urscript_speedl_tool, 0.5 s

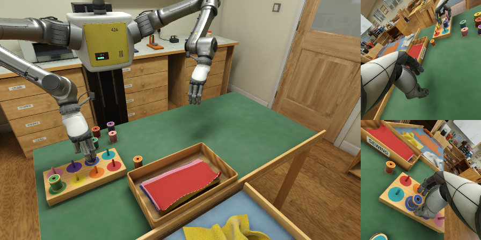R -316 516 565, 0 100 0, 54 0 -84, 44, tips 14 21 134, 26 80 135, 6 80 135, -11 43 71. L 80 424 837, 0 100 0, 30 0 95, 50, tips 13 -18 134, 25 -84 135, 7 -83 135, -11 -84 131. Base. Camera 1360, 2 55 84, 100 -4 0

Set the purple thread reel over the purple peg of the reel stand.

speedl(in_tool([0.056, -0.083, -0.047, 0.00, 0.00, 0.00]), a=5) # right
rq_move(148) # right
set_thumb([0.000, 0.000, 0.000]) # right
set_index([0.000, 0.000, 0.000]) # right
set_middle([0.000, 0.000, 0.000]) # right
set_ring([0.000, 0.000, 0.000]) # right
speedl(in_tool([0.000, 0.000, 0.000, 0.00, 0.00, 0.00]), a=5) # left
rq_move(133) # left
set_thumb([0.000, 0.000, 0.000]) # left
set_index([0.000, 0.000, 0.000]) # left
set_middle([0.000, 0.000, 0.000]) # left
set_ring([0.000, 0.000, 0.000]) # left
set_base([0.000, 0.000, 0.000])
